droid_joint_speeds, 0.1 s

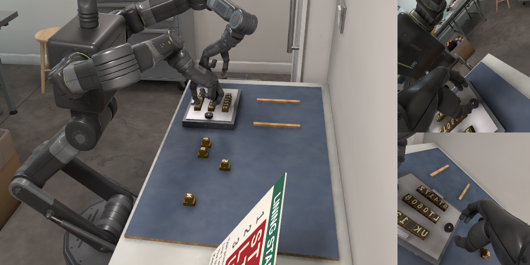R joints 128 39 -109 130 72 -73 91, 422 -101 985, 0 0 -100, 100 6 0, 37, tips 15 21 124, 24 73 125, 6 72 125, -10 40 66, -22 40 59. L joints 114 20 -106 80 136 -110 -132, 424 113 985, 0 -1 -100, 98 -21 0, 36, tips 15 -21 124, 24 -72 125, 6 -72 125, -10 -41 66, -21 -39 60. Torso joints 234. Base. Camera 632 -1305 1670, -16 82 -55, 99 17 -5

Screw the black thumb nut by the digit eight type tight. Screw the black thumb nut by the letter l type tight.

[0.12, 0.81, 0.13, -0.05, 0.78, 0.58, -2.15, 0.62, 0.000, 0.000, 0.000, 0.000, 0.000, 0.000, 0.000, 0.000, 0.000, 0.000, 0.000, 0.000, 0.000, 0.000, 0.000, 0.26, 0.60, -0.10, 0.23, 0.42, 0.31, 0.92, 0.63, 0.000, 0.000, 0.000, 0.000, 0.000, 0.000, 0.000, 0.000, 0.000, 0.000, 0.000, 0.000, 0.000, 0.000, 0.000, 0.030, 0.000, 0.000, 0.00]
